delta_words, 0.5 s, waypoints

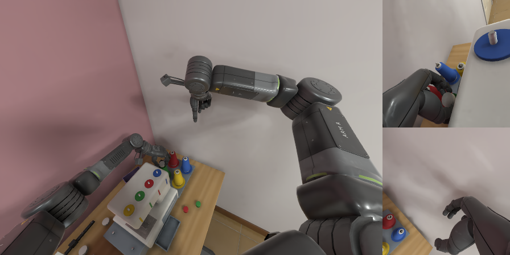R 23 306 453, 0 100 0, 18 0 98, 53, tips 15 13 125, 23 80 126, 7 80 126, -10 40 66, -21 39 59. L -166 626 426, 1 100 -1, -95 0 -32, 26, tips 16 -24 124, 24 -64 126, 6 -66 124, -10 -43 56, -22 -41 51. Base. Camera 778, 0 64 77, 100 0 0

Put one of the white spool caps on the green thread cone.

R right 0 ccw 1 open 1t500500500i500500500m500500500r500500499l500500500 L down 2 tipleft 1 open 15t500507500i499489500m500492501r500500503l500501504 B500500500
